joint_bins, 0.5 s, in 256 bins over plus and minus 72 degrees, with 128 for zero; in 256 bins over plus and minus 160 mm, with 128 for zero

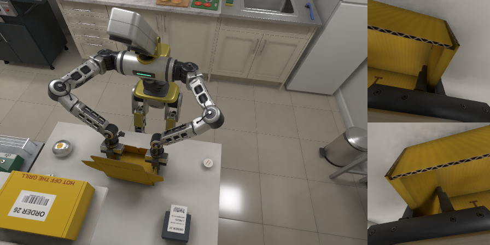R joints 99 23 -126 103 66 -55 91, 472 -96 38, 34 0 -94, -1 100 -1, 37. L joints 93 35 -119 106 62 -59 83, 475 141 37, 34 0 -94, -1 100 0, 9. Torso joints 408. Base. Camera 864 328 1118, -55 -8 -83, -19 98 4

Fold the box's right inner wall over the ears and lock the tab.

127 134 130 131 127 127 125 40 130 129 129 130 130 127 127 0 120 128 128 128
